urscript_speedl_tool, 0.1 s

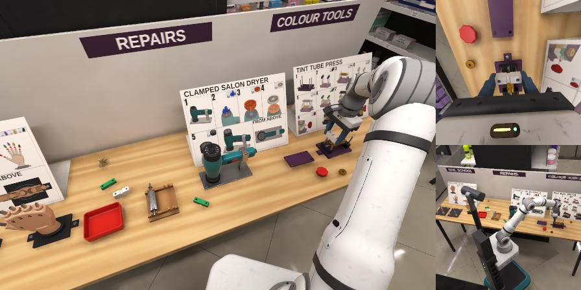R 456 578 577, 0 100 0, -34 1 94, 53. Base. Camera 669, 0 74 68, 100 0 0

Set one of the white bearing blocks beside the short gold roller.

speedl(in_tool([-0.005, -0.001, 0.006, 0.00, 0.00, 0.00]), a=5)
rq_move(157)
set_base([0.000, 0.000, 0.00])
